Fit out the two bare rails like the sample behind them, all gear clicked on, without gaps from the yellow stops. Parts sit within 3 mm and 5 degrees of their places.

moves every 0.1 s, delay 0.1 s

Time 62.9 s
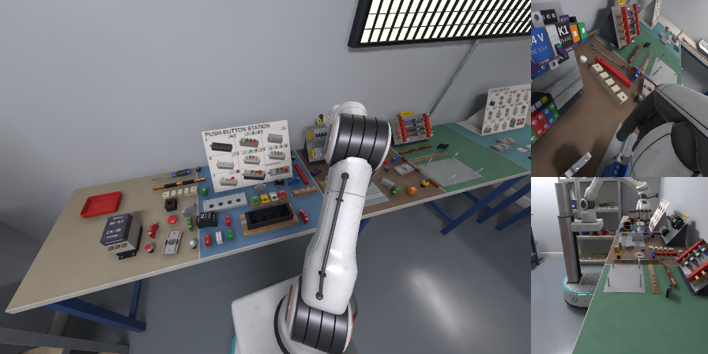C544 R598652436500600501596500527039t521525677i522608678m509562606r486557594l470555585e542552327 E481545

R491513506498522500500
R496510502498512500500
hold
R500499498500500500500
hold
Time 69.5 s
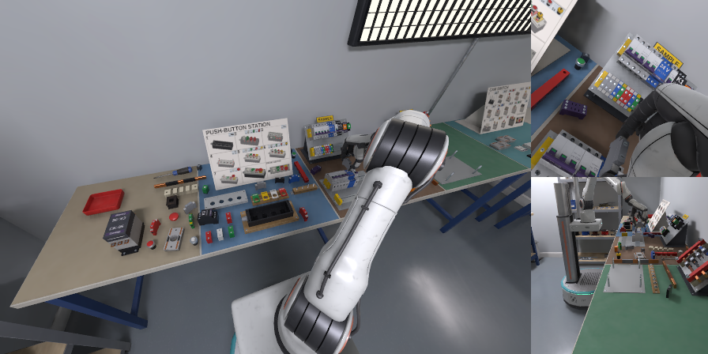C545 R601651425500600500474500597031t521532676i521604678m509564589r485561579l469560572e558549314 E481545

B453527500
B456526500
B462522500
B474515500
B487507500
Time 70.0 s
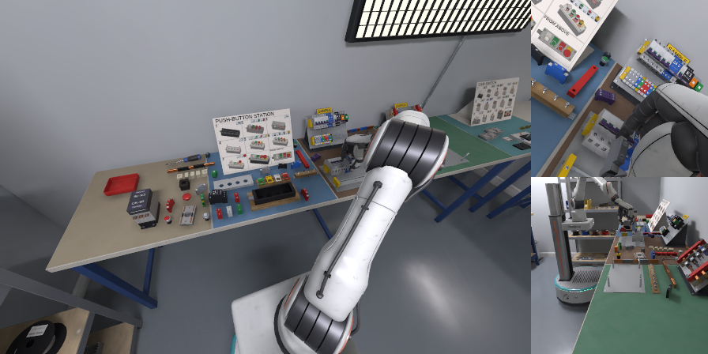C544 R601650426500600501474500597031t521532676i521604678m509564589r485561579l469560572e559549316 E481545

hold
hold
hold
hold
R498511498
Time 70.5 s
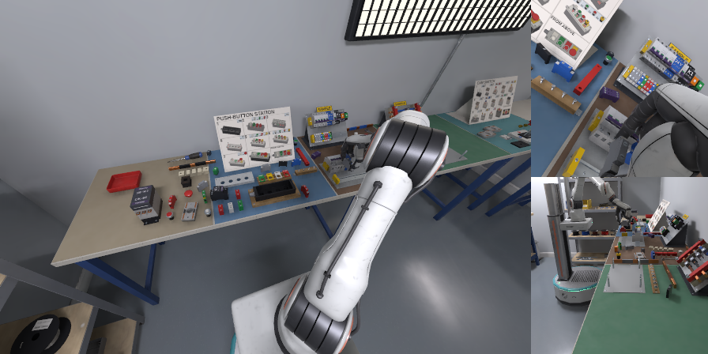C544 R601651425500600500474500597031t521532676i521604678m509564589r485561579l469560572e559549315 E481545

R498525499
R498531499500499500500
R499525499
R500513499
R500503499
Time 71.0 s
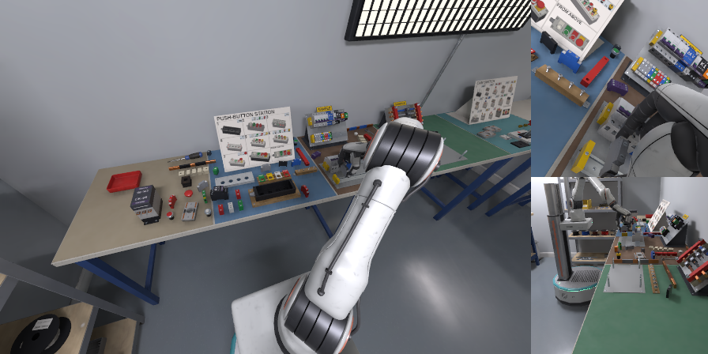C544 R600662425500600500473500596031t521532676i521604678m509564589r485561579l469560572e561552319 E481545

hold
hold
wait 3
R498499500
hold
hold
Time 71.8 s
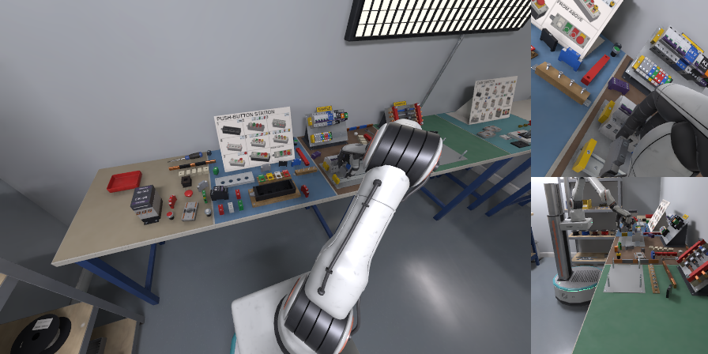C544 R600663426500600500473500596031t521532676i521604678m509564589r485561579l469560572e561553319 E481545

Rt499510498
hold
R497504498t500517497i502483497m500499501r500500501l501499501
R492513496500501501500t502525495i503476495
R489519495
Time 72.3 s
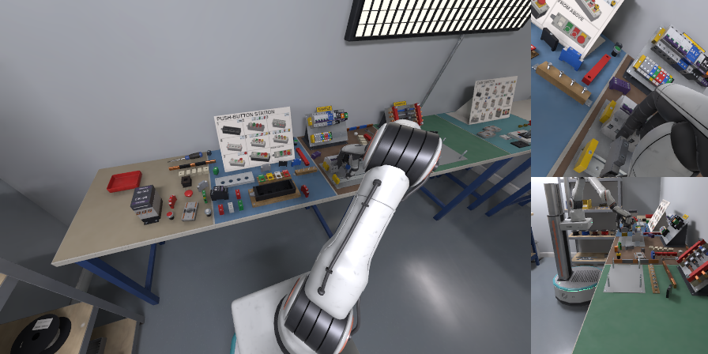C544 R599665426500600500474500596031t520532676i522603678m509564589r485561580l469559573e561553319 E481545

R491519495t503525494i503475494r500501499
R494516496m500501499l500500499
R497510498
R498506499
R498505499
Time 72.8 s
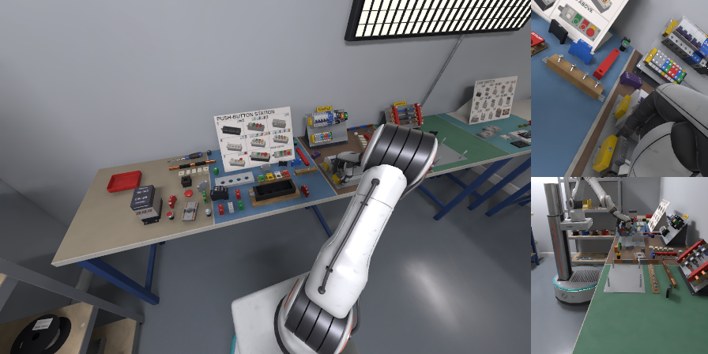C544 R596674424499600500474500597030t520532676i522603678m509564589r486561579l468559572e561554321 E481545

R498503499
hold
hold
R499505499t503530492i503471492
R499508499t504539488i504462488
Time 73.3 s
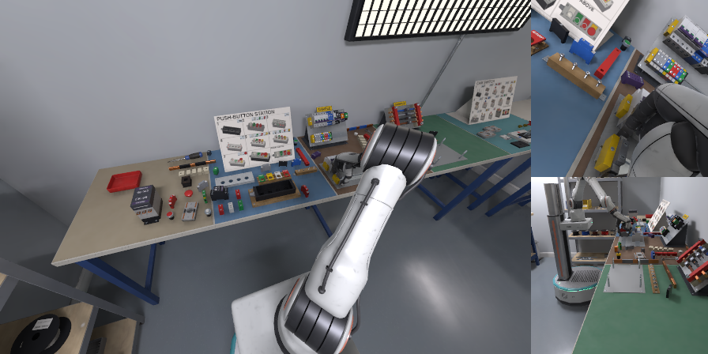C544 R596675424499600500474499597030t520532676i522603678m509564589r486561579l468559572e561554321 E481545

R499511499t504541487i505461488
R499514499
R499514499
R498514499t504541487
hold
hold
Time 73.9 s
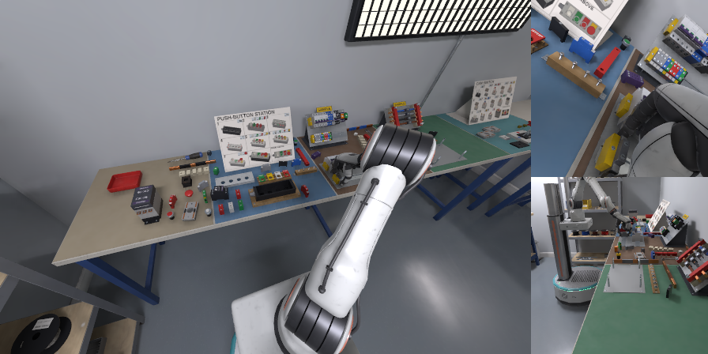C544 R596675425499600501475499597030t521532676i522602677m509564589r486561579l468559572e562555322 E481545

R499507499
R500501499
R500498499
R499495499
hold
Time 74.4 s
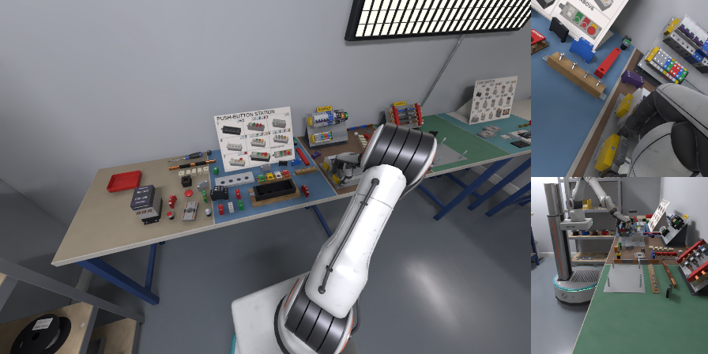C544 R596675424499600500474500597030t521532676i522603678m509564589r486561579l468559572e561554321 E481545

hold
Rt502531492i503470492
R500497500t501511498i501490498
Rt500499500i500501500
R500498500t500499500
R499498500t500499500i500502500
R499497500t499499500i500502500
R499493500t500495499i500506500m500499503r500499502l500499502
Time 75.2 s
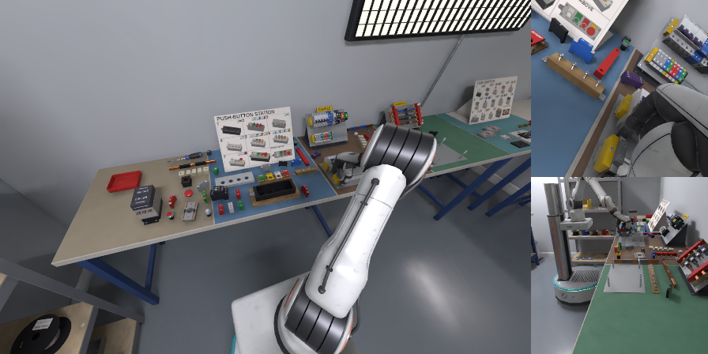C544 R596674424499600500474500597034t522529677i522604678m509564589r486561579l468559572e561555321 E481545

R498486499t500494499i500504500m500499508r500500505
R497472499i500502500m500499508r500499506l501498507
R493460498500501500500t500499500m500500509r500495507l501499505
R478456497500503500500t500501501m500499508r500497508l502497505
R460462495500506500500m500499507l502498504
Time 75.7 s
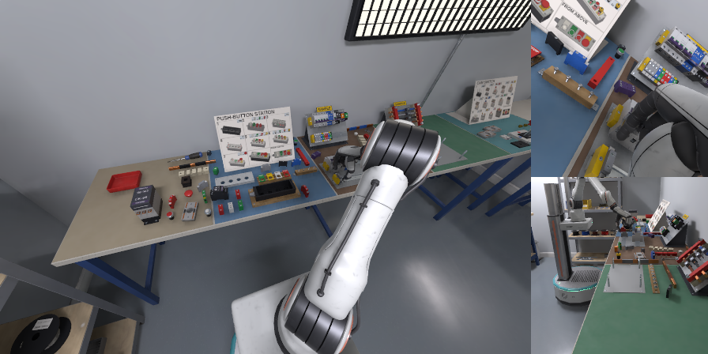C544 R595663425499600501475499597042t522523676i522609678m509563598r486559586l469557578e558550317 E481545

R447477495500508500500r500501504l501498504
R439492494500510500500m500500502r500500503
R436501494499510500500l500500502
R437501495499509500500
R445500495500508500500l501501502
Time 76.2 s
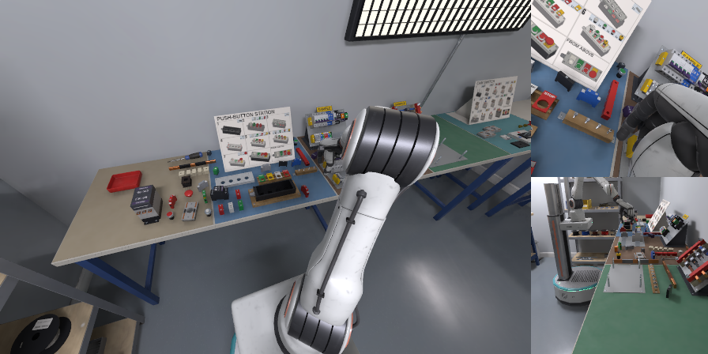C544 R566653422499600501491499600040t521524677i522609678m509562605r486557593l470554583e541538305 E481545

R451500495500508501500
R457500496500507501500
R461500497500506501500
R464500497500506501500
R465500497500506501500
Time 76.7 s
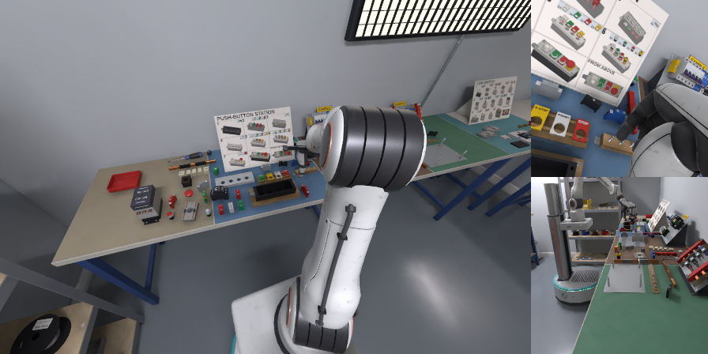C544 R540653421500600501505499600040t521524677i522609678m509562605r486557594l470555585e531535299 E481545

R465500496500506500500
R464500496499506500500
R464500497500506501500
R463500497500506501500
R455501495500507500500
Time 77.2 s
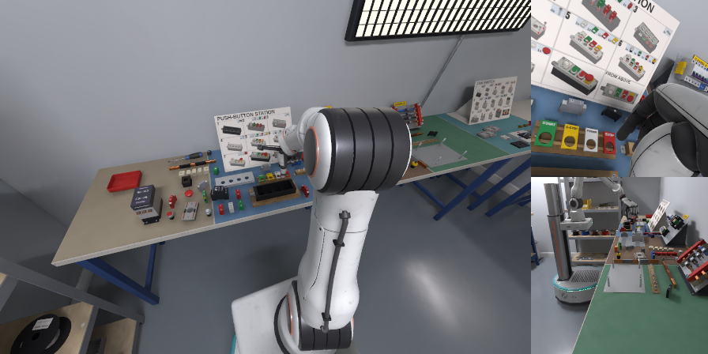C544 R521654419500600501517499599040t521524677i522609678m509562605r486557594l470555585e526534297 E481545

R446501495500508500500
R441501495500509500500
R438501495499510501500
R439501495499510501500
R439501494500510500500
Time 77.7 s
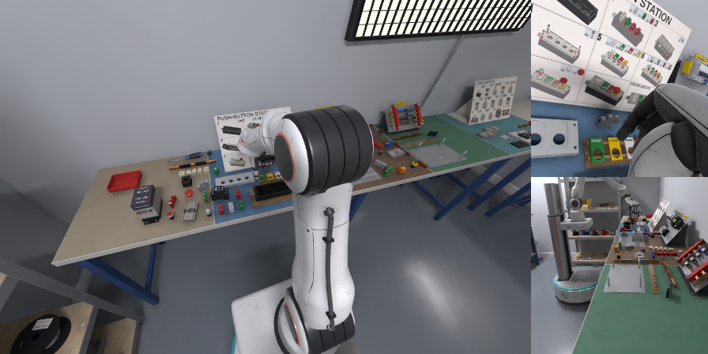C544 R491654417500600501533499595040t521524677i522609678m509562605r486557594l470555585e516536301 E481545

R438501494500509500500
R437501494499509501500
R439501495499509501500
R439501495499509501500
R439501494500510501500
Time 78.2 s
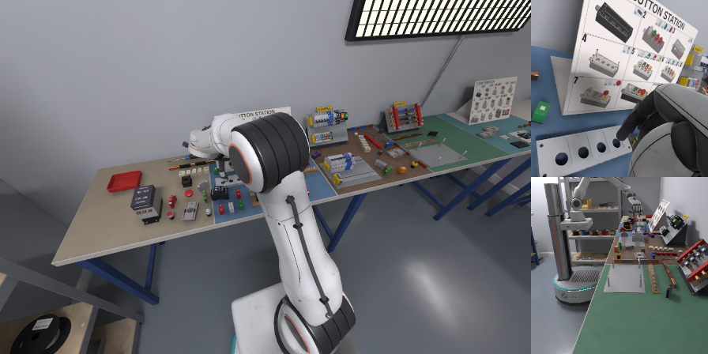C544 R456655414500600501550499586040t521524677i522609678m509562605r486557594l470555585e499544308 E481545

R439501494500510501500
R445501495499508500500
R455501496499507501500
R474500498
R493499500
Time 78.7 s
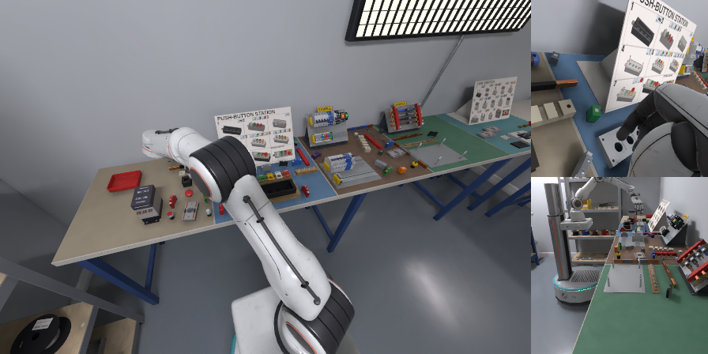C544 R425656412501600500565499576040t521524677i522609678m509562605r486557594l470555585e480559315 E481545

R502498500
hold
R502499500500500500500
hold
R501505501
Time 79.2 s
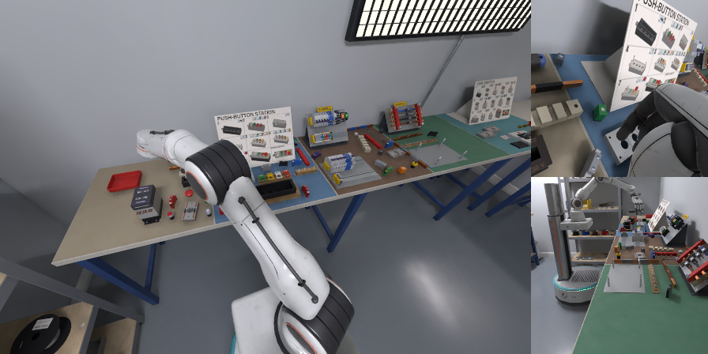C544 R423656412500600500565500576040t522524677i522609678m509562605r486557594l470555585e478561316 E481545

R499516503500499500500
R499527504
R499533503500499501500
R500532501501499501500
R501526500
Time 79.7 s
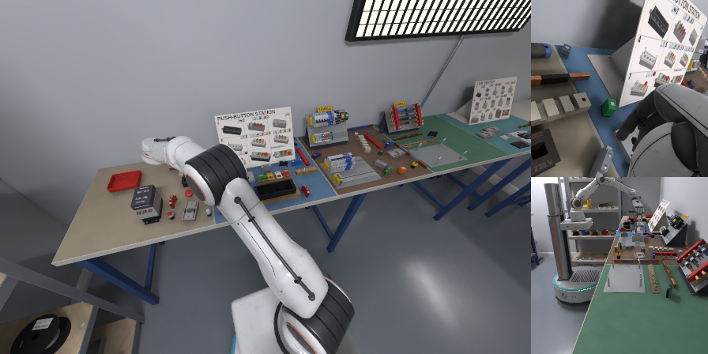C544 R422667413500600500564500576040t522524677i522609678m509562605r486557594l470555585e476565319 E481545

R501517499
hold
R501500499
hold
hold
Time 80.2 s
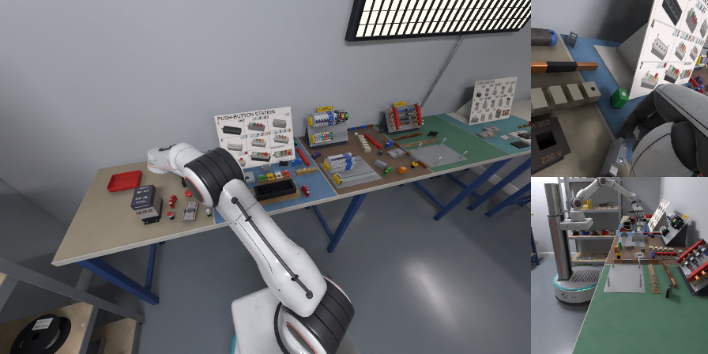C544 R422675413500600501564500577040t522524677i522609678m509562605r486557594l470555585e474568320 E481545

hold
hold
R503498500
hold
R502499500
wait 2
Rt500504500i500499501
R500498499t500506500i500496501
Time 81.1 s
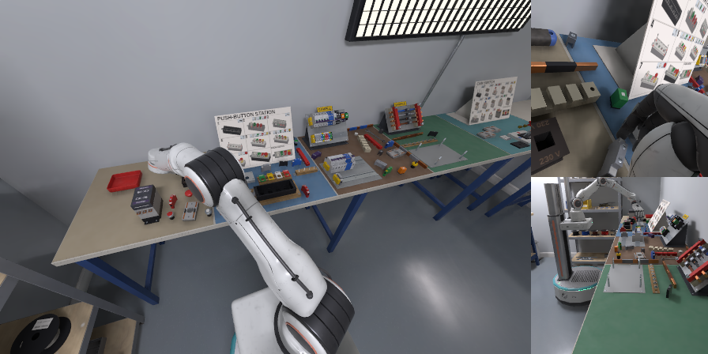C544 R423675414500600501564500577040t522524677i522609678m509562605r486557594l470555585e475568320 E481545

Rt500506500
R500499499t500506500i500494500
Rt500505500i500493500
Rt500501499i500497499
Rt500504499i500494499m500500499r500500499l500500499
Rt501509498i501490498m500499495r500500496l500500496
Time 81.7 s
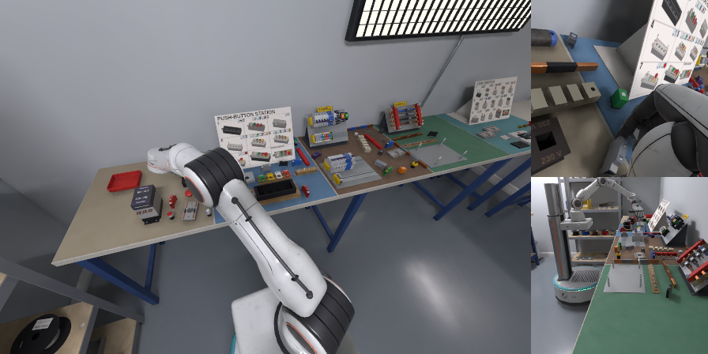C544 R422675413500600501564500577032t521530677i522604679m509562605r486557594l470555585e474568320 E481545

Rt501512498i501489498l501500496
Rm500500495r500500496l501501496
R501495500t501512498m500500495r500500496l501501496
R501479500r500500496
R503460499m500500496r500501496l501501497
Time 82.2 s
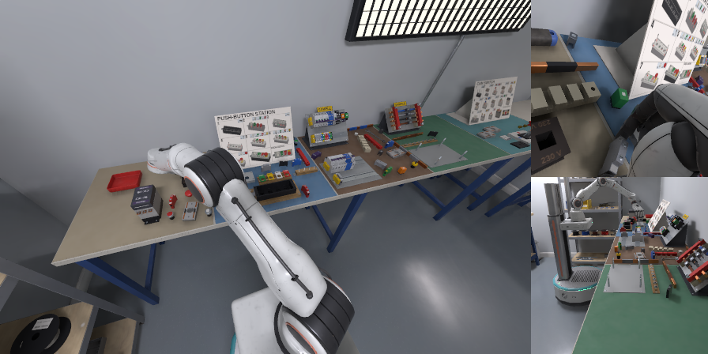C544 R422675413500600500564500577031t521530676i522603678m509562598r486557589l470556580e474568320 E481545

R511448499500498500500m500500496r500501496l500501497
R522449501499497500500
R539463503499495500500i501489498m500500496r499501496l500501497
R554481504500492500500
R562493503500491500500m500501497r499501497l500501498
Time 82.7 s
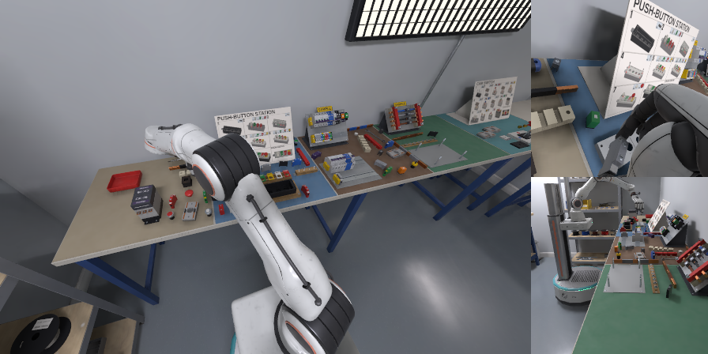C544 R431652414500600500560500580030t521530676i522603678m509562592r486558583l470558575e485554314 E481545

R562497503500491500500
R563499504500491499500m500502498r500502498l500501499
R563499504500491499500
R564498504501491499500
R563498503501491500500
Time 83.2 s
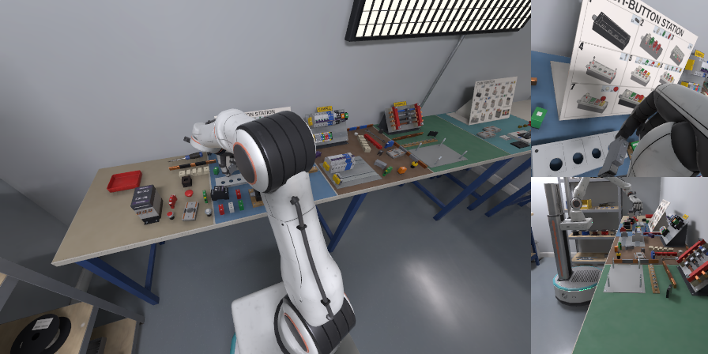C544 R465650417500600500544500590031t521530676i522603678m509564589r486560580l469559573e505541306 E481545

R562499503500491500500
R563499504500491499500
R561498504501492499500
R563498503501492499500
R560499503500492500500
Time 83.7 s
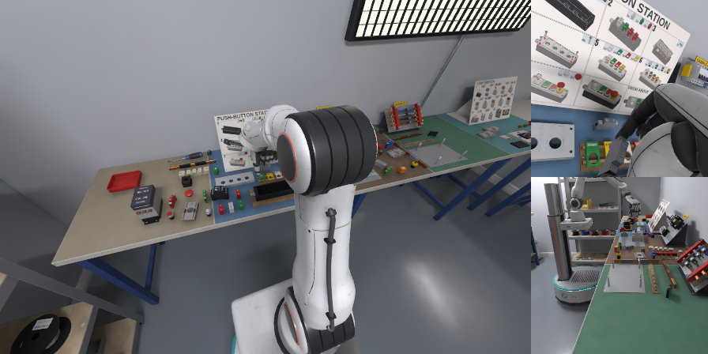C544 R499650419500600500528500596031t521530676i522603678m509564589r486560580l469559572e519535299 E481545

R556498503500492500500
R550499503501492499500
R545498503501493499500
R542498502500494499500
R541499502500494499500
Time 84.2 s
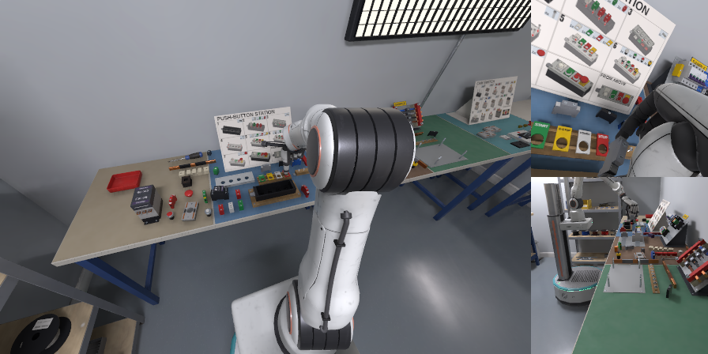C544 R528650421500600500513500599031t521530676i522603678m509564589r486560580l469559572e528534297 E481545

R541500502501494499500
R541499502501494499500
R546498502500494500500
R550499502500493500500
R556500503500491499500
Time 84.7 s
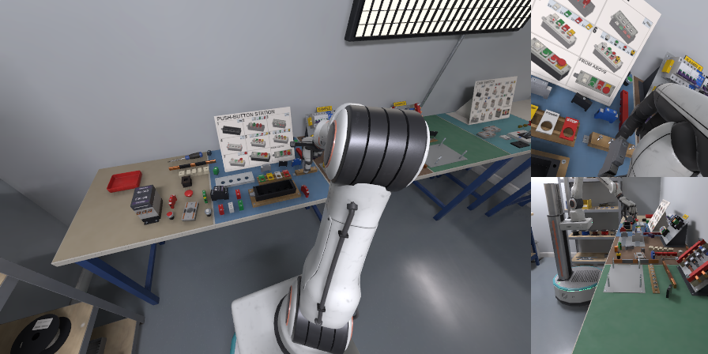C544 R551650422500600500501500600031t521530676i522603678m509564589r486560580l469559572e535536301 E481545

R559500503501491499500
R561499504501491500500
R561499503500491500500
R559505503500491499500
R557515503500491499500
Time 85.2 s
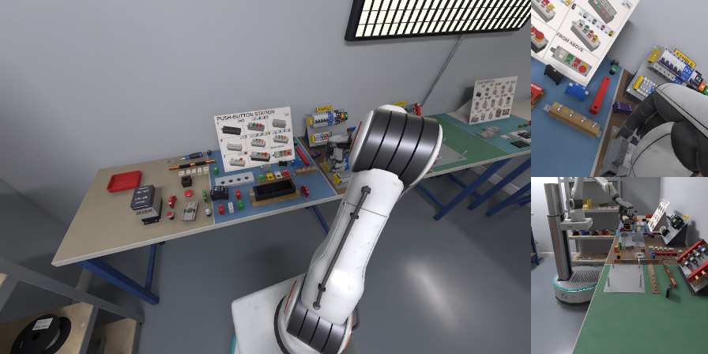C544 R583650425499600500484500599031t521530676i522603678m509564589r486560580l469559572e549542310 E481545

R544526502500493499500
R525533501
R508528500
R500515499501500499500
hold
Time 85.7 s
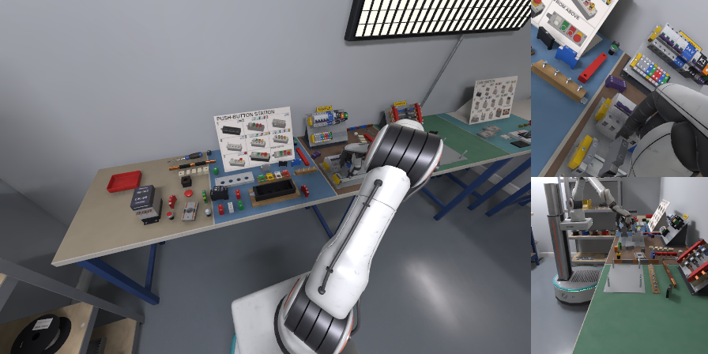C544 R603664426500600500474500597031t521530676i522603678m509564589r486560580l469559572e562554320 E481545

hold
hold
hold
hold
R497498499
hold
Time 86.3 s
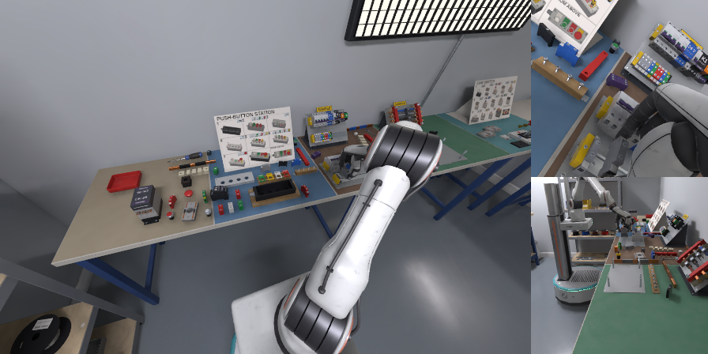C544 R603665426500600500474500597031t521530676i522603678m509564588r486560580l469559572e562554320 E481545

hold
R499499499
hold
Rm500500501r500501500
R496504499500499501500t501520496i502481496m500500502
R493512498t502526494i503475494m500500501
R492517498500500501500
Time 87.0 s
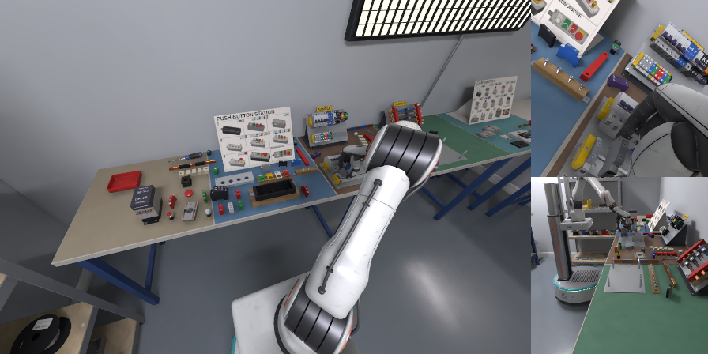C544 R602665426500600500473500596031t521531676i522602678m509564589r486561580l469559572e562554320 E481545

R494517498
R496512498m500500499
R497508498
R498505499
R498505499
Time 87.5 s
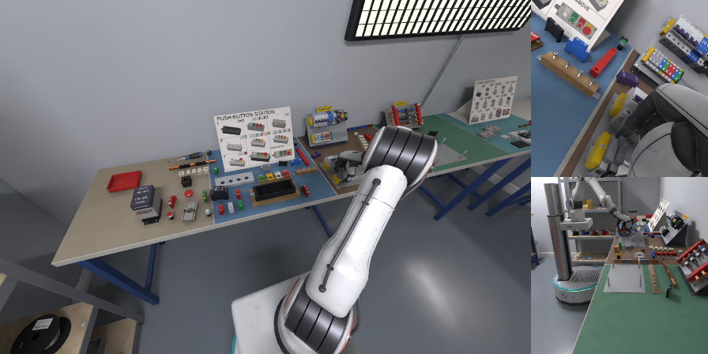C544 R599673425499600500473499596030t521531676i522602678m509564589r486561580l469559573e563556322 E481545

R498504499
R498502499
hold
hold
R498505499t502531492i503471492
R498509499t504540488i505462488
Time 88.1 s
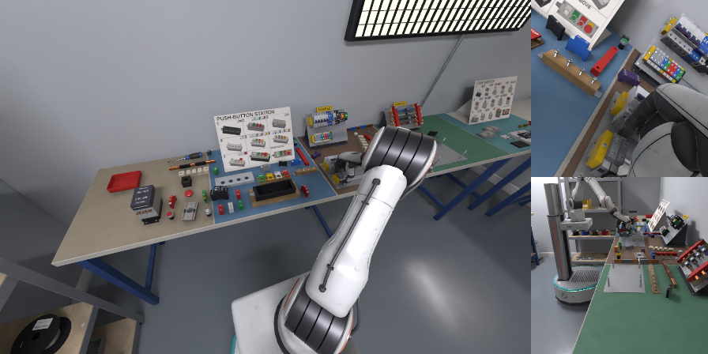C544 R599674425499600500473499596031t521531676i522602678m509564589r486561580l469559573e563556322 E481545

R498512499t504541488i505461488
R498514499i505461487
R498515499i505461487
R498515500
R499515499
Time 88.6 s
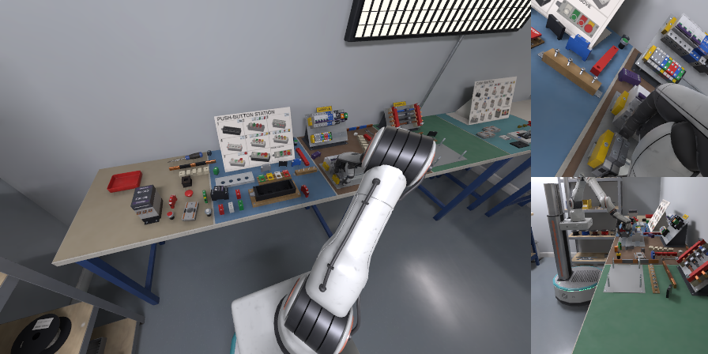C544 R599675426499600501473499596030t520531676i521600677m509564589r486561580l469559573e563557323 E481545

hold
hold
R499508499
R500502499
R500499499
R500496499
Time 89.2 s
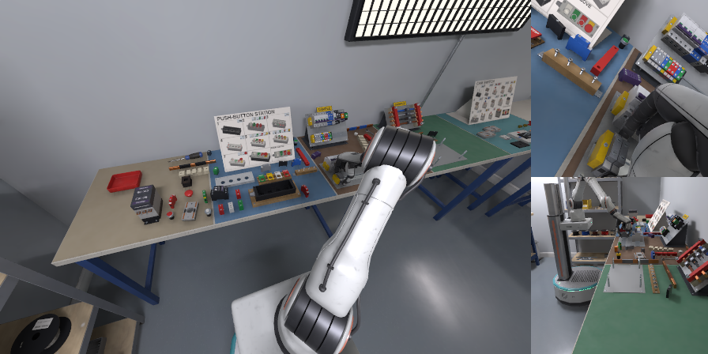C544 R599675426499600500473500596031t521530677i521600677m509564589r486561580l469559573e563557323 E481545

R500496499
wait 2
R500497499t502522495i503480495
R500498499t499500500i500499500
Rt500499500i500501500
R499498499t500499500i500501500
Rt500499500i500501500
